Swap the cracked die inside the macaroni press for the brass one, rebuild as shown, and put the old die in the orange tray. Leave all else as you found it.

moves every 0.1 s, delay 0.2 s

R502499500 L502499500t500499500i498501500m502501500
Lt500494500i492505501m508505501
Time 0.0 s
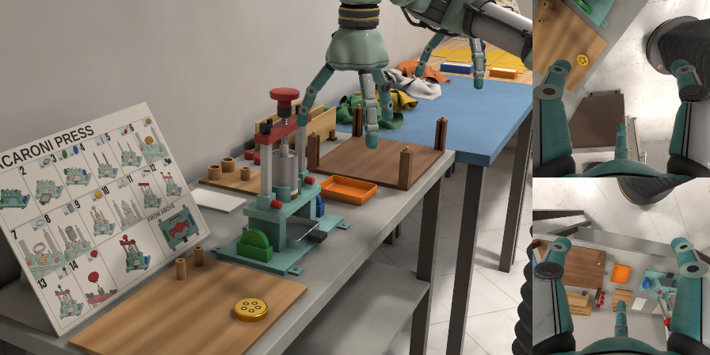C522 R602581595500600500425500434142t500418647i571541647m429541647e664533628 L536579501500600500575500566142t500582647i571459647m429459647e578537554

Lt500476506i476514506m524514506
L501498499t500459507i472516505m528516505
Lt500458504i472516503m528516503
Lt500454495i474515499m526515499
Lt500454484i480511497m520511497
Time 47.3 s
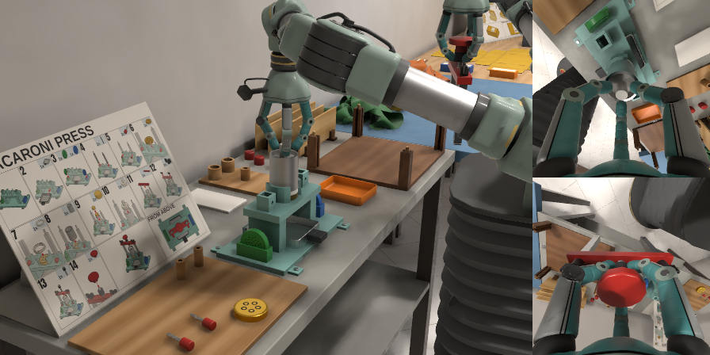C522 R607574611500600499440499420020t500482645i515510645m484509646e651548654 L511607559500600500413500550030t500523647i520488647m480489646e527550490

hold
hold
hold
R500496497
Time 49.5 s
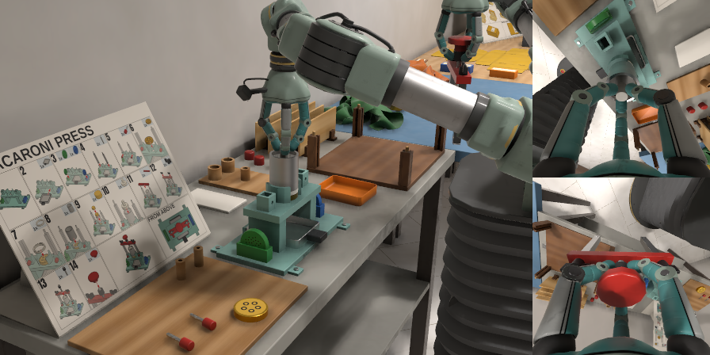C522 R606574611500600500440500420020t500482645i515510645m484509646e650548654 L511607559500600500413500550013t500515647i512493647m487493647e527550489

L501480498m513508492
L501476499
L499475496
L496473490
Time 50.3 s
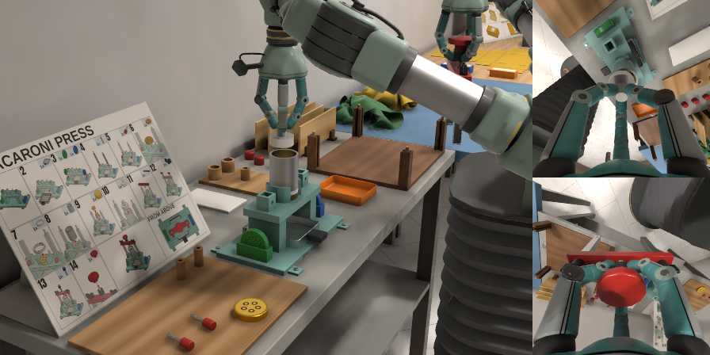C522 R606574611500600500440500420020t500481645i515509645m485509646e650548654 L509595555500600500413500550012t500515647i512493647m487493646e529544488

L474523456i480512487
L472529453500501500500e488524464
L472532452
L473535453
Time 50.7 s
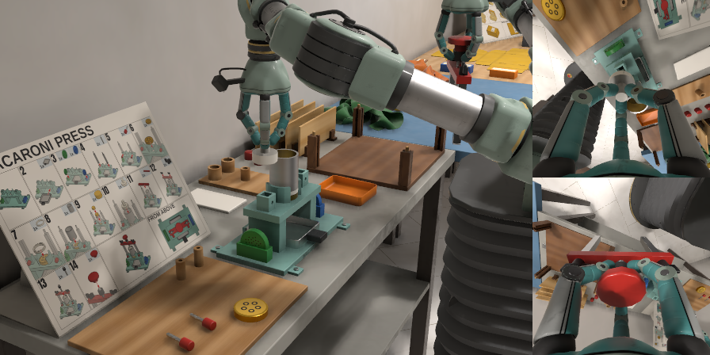C522 R606574611500600500440500420020t500481645i515509645m485509646e650548654 L500601541500600500413500550012t500514646i512494646m488493646e526548477

L474536454
L474537456
L473538456
L474540456
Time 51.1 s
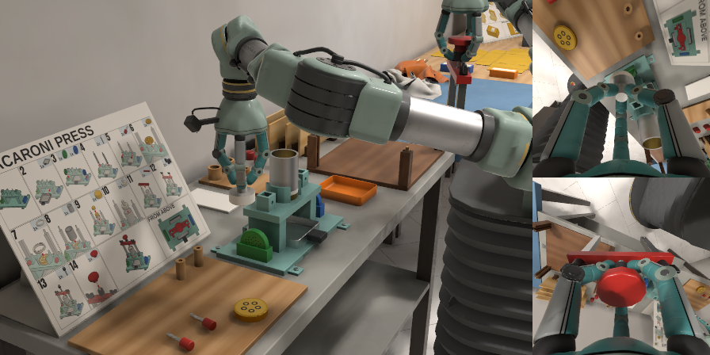C522 R606574611500600500440500420020t500481645i515509645m485509646e650548654 L490614525500600500414500551012t500514646i512494646m488493646e522558463

L475541456
L475542457
L477540461e500528485
L480538465e501525488
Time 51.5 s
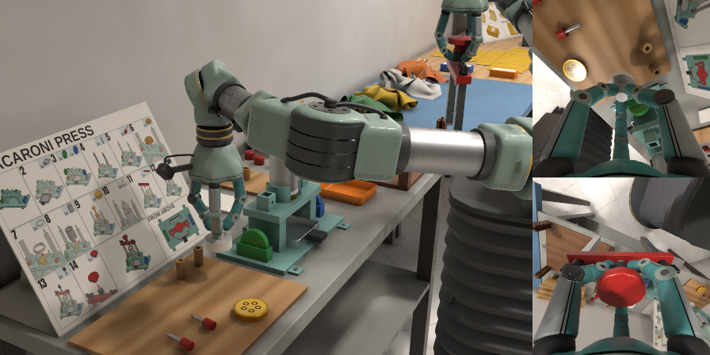C522 R606574611500600500440500420020t500481645i515509645m485509646e650548654 L480629509500600500414501551012t500514646i512494646m488493646e521570453

L486531475e501519493
L493522486
L498511496
L501503499
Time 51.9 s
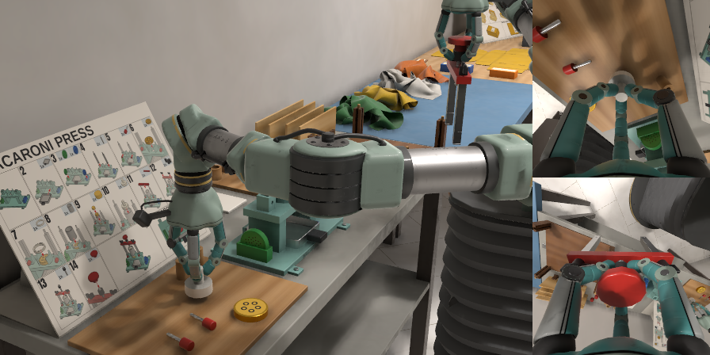C522 R606574611500600500440500420020t500481645i515509645m485509646e650548654 L473643498501600500414501551012t500514646i512494646m488493646e522579447

hold
hold
hold
Lt500492496i489506494m510506494
Lt500499500i499500500m501500500
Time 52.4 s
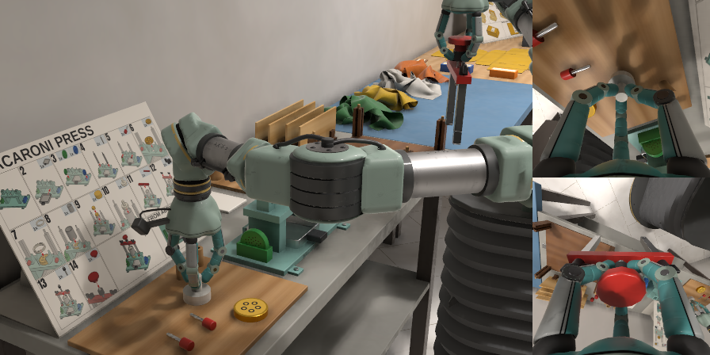C522 R606574611500600500440500420020t500481645i515509645m485509646e650548654 L473645498500600500414500551012t500514646i512493647m488493646e522581447

Lt500501500i501499500m499499500
Lt500503500i502499500m498499500
Lt500504499i503499499m497499499
Lt500508500i508495500m493496500
Lt500515500i515491500m486492500
Lt500521500i520488500m481489500
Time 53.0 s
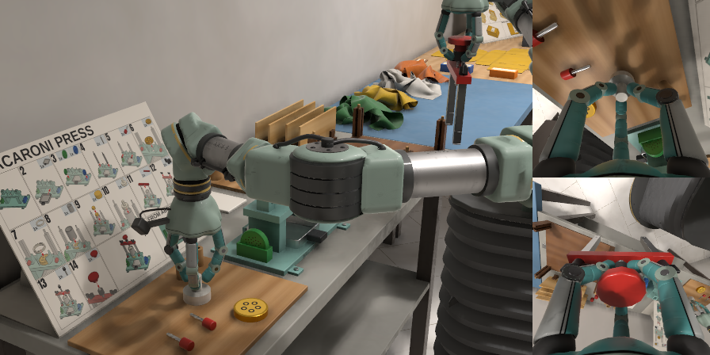C522 R606574611500600500440500420020t500481645i515509645m485509646e650548654 L473645498500600500414500551019t500519646i514492646m485491646e522581447

Lt500521500i520489500m480489500
hold
Lt500507500
L501499499i503498500m497498500
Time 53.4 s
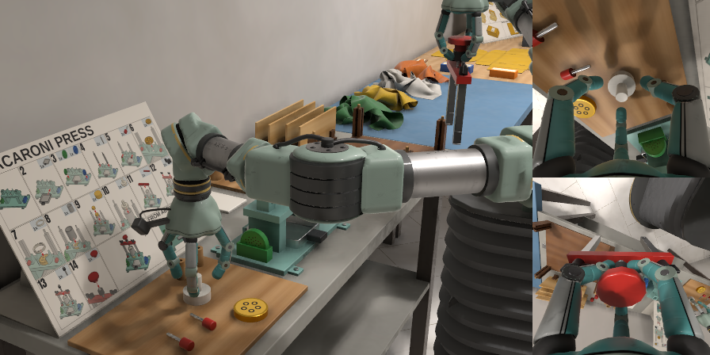C522 R606574611500600500440500420020t500481645i515509645m485509646e650548654 L473645498500600500414500551066t500542647i535480647m465480646e522581447

hold
hold
L501494499
L501486499
L503476503
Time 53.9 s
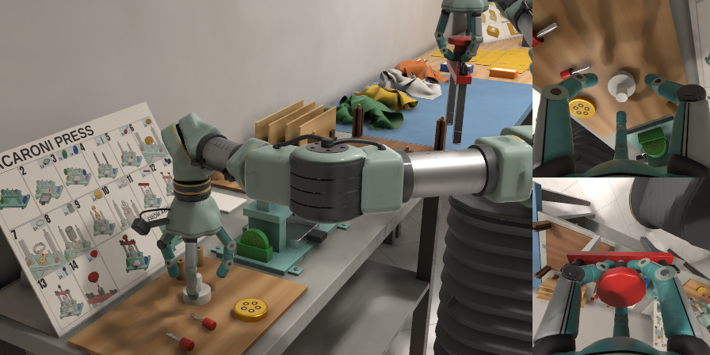C522 R606574611500600500440500420020t500481645i515509645m485509646e650548654 L473645498500600500414500551076t500546647i540477647m460477646e522581447

L508470510
L514465520
L520462528
L523460534
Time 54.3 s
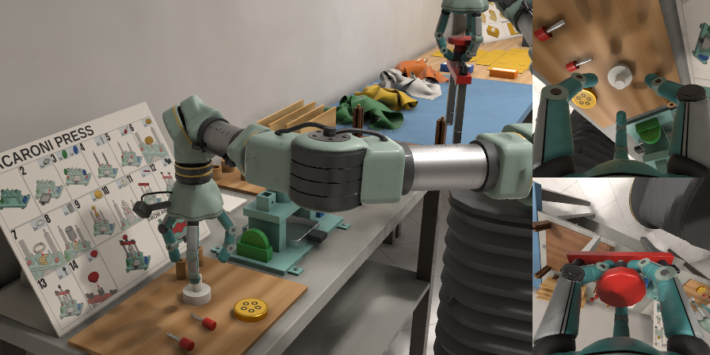C522 R606573611500600500440500420020t500481645i515509645m485509646e650548654 L474637500500600500414500551076t500546647i540477647m460477646e522577447

Rt500535476i461473458m540474457 L525460537
L526462539
L526464538
L525467537
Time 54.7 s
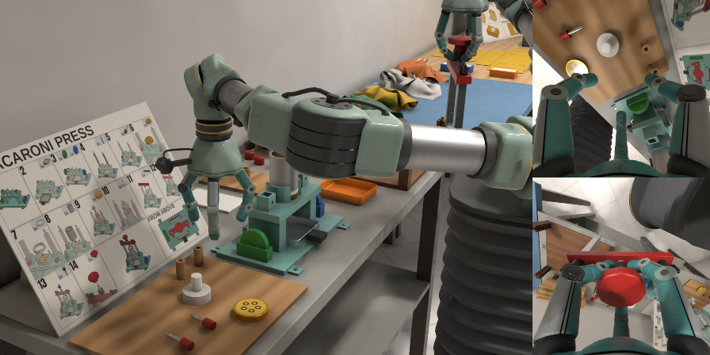C522 R606574611500600500440500420020t500481646i516509645m485509645e650548654 L482623512500600500414500551076t500546647i540477647m460477646e522568452

L524469536e503475530
L525471537e505475531
L526471539
L528472541
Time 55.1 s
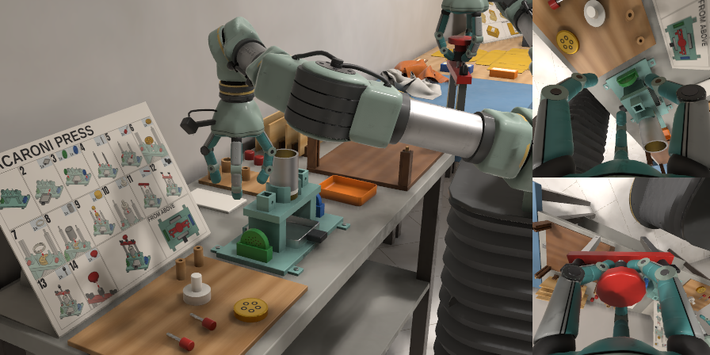C522 R606574611500600500440500420020t500481646i516509645m485509645e650548654 L491611527500600499414500551076t500546647i540477647m460477646e522559462

L529474543
L528479542
L526486538
L523493533
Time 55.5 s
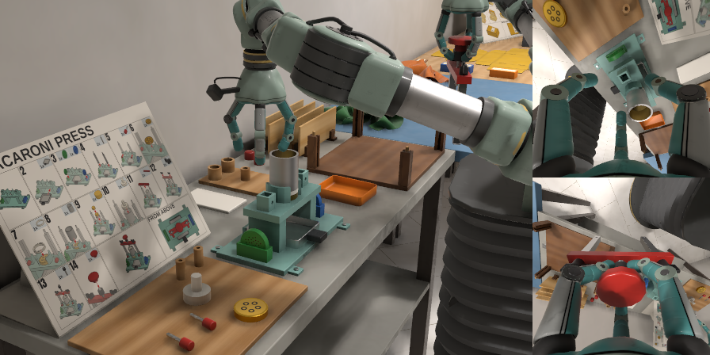C522 R606574611500600500440500420020t500481646i516509645m485509645e650548654 L501602542500600499414500551076t500546647i540477647m460477646e525550474

L519502527
L515512521
L511523515
L508528509501500500500
